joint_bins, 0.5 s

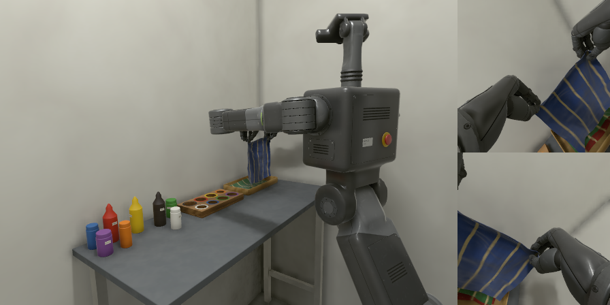R joints 63 44 -53 88 44 -45 28, 661 -218 267, 45 13 -89, 85 24 47, 0, tips 14 45 121, 20 56 125, 3 54 124, -13 51 122, -28 54 109. L joints 86 14 -87 93 23 -78 82, 595 -34 286, 46 -2 -89, -88 5 -46, 0, tips 13 -40 124, 22 -50 126, 5 -50 125, -12 -50 121, -27 -49 109. Torso joints 391. Base. Camera -572 827 448, 84 -53 -16, -54 -84 -3

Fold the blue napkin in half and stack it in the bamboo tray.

123 128 128 127 125 132 129 0 128 128 128 128 128 128 128 128 128 128 128 128 128 128 128 125 128 127 127 125 129 129 0 128 128 128 128 128 128 128 128 128 128 128 128 128 128 128 128 128 128 128
